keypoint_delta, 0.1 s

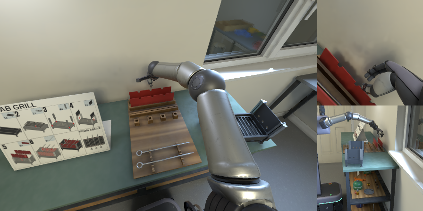R -50 476 601, -1 100 7, -22 -7 97, 14, tips 12 26 104, 19 53 105, 5 53 106, -8 34 55. Base. Head -18 48. Camera 622, 0 74 67, 100 0 0

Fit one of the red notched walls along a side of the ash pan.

R500515502500501497498500505t500500500i500500500m500500500r500500500 B500500500
